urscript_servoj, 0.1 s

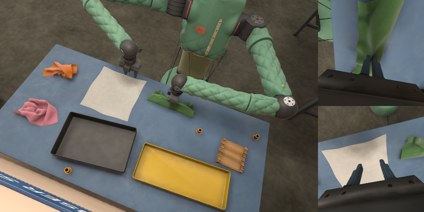R joints 113 70 -109 129 -82 87 -123, 583 -335 122, 0 0 -100, -1 100 0, 50. L joints 94 27 -97 117 91 -84 -1, 611 -48 43, -1 0 -100, 100 -2 -1, 8. Torso joints 549. Base. Camera 1199 -26 1089, -45 -8 -89, -35 93 9
servoj([1.9734, 1.2136, -1.8974, 2.2542, -1.4333, 1.5211, -2.1386]) # right
rq_move(139) # right
servoj([1.6399, 0.4656, -1.6870, 2.0474, 1.5836, -1.4606, -0.0180]) # left
rq_move(236) # left
set_torso([0.549])
set_base([0.000, 0.000, 0.0000])

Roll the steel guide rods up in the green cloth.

servoj([1.6394, 0.4669, -1.6892, 2.0732, 1.5732, -1.4619, 0.0068]) # left
rq_move(234) # left
set_base([0.000, 0.000, -0.0001])
